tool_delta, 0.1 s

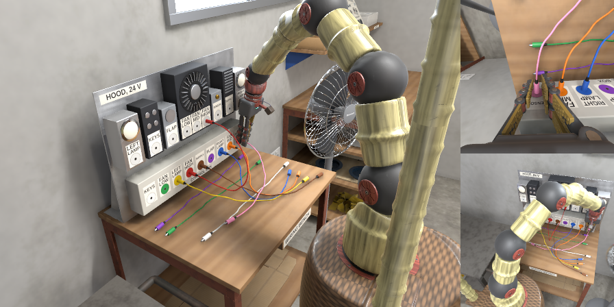R 30 591 1238, -19 97 13, -59 -1 -81, 20. Camera 679, -2 47 88, 100 4 0

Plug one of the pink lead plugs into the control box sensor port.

R501499499500500500507
